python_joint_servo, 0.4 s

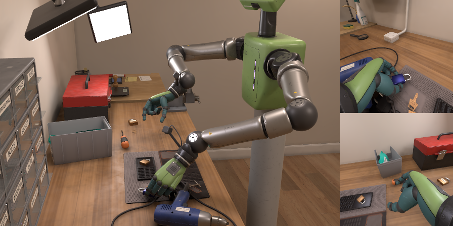R joints 82 26 -99 116 -156 75 -36, 540 38 127, 31 58 -76, 89 -46 0, 40, tips 15 9 125, 15 85 126, 7 44 74, -10 40 66, -21 39 59. L joints 62 72 -85 97 29 -44 121, 606 449 29, 44 -32 -84, -58 -81 0, 14, tips 15 -26 124, 16 -67 125, 6 -43 71, -10 -40 63, -21 -39 57. Camera 739 1571 706, -16 -93 -34, -98 17 0
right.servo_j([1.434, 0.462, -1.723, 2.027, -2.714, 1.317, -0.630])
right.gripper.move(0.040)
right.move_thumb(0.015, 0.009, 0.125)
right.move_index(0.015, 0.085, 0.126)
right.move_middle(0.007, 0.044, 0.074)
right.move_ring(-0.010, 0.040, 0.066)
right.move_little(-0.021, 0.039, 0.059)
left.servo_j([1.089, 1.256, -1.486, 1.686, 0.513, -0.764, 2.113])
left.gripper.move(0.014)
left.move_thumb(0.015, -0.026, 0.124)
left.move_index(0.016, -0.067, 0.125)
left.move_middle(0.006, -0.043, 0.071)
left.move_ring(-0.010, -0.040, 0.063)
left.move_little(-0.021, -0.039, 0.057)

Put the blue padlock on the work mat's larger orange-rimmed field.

right.servo_j([1.447, 0.757, -1.722, 2.213, -2.746, 1.150, -0.691])
right.gripper.move(0.047)
right.move_thumb(0.015, 0.004, 0.125)
right.move_index(0.015, 0.089, 0.126)
right.move_ring(-0.010, 0.040, 0.065)
right.move_little(-0.022, 0.039, 0.059)
left.servo_j([1.140, 1.290, -1.447, 1.776, 0.585, -0.856, 2.056])
left.gripper.move(0.000)
left.move_thumb(0.017, -0.047, 0.118)
left.move_index(0.018, -0.046, 0.119)
left.move_middle(0.006, -0.043, 0.066)
left.move_ring(-0.010, -0.040, 0.059)
left.move_little(-0.021, -0.040, 0.054)
